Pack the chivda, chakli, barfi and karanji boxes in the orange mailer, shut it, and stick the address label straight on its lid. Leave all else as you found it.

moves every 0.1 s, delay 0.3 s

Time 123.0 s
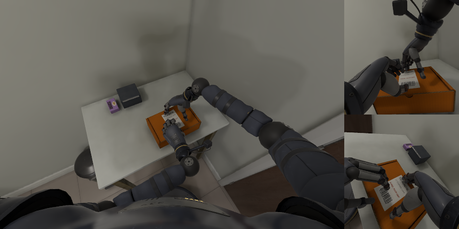C558 R508658347502597476411513543096t515488623i521606624m504598627r487607622l472603603e584603293 L506654329506570571561553442044t515482624i521424625m504424625r487423622l473421609e448633240 E502557

R501510496m500506498 L462484473e461495478
R499508501 L460487477500499500500e460492481
R500503500m499505500 L464489480
R501495499m499506500 L469491483
R506493490m499506500r500501500 L479495489
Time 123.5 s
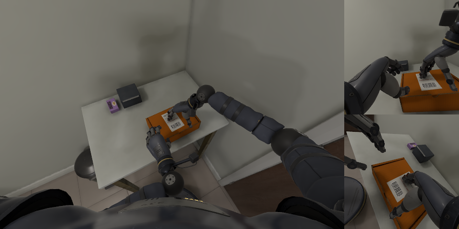C558 R512660340502597477411512543096t515488623i521606624m505602625r488606622l472603603e590604289 L490645316506570571561553442048t515485624i521422625m504422625r487421622l473419609e433632230 E502557

R513495477m500502500 L491498496
R515503475m500499500
R509510486
R502511496
R499507501
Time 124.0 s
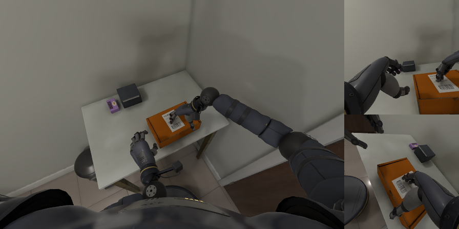C558 R516658333503597476411514543096t515488623i521606624m504608625r488607622l472603603e595604286 L478642309506570571562553442048t515485624i521422625m504422625r487421622l473419609e420627222 E502557

R500502500
R501493499m499501501
R498480500
R494468502
R489462503
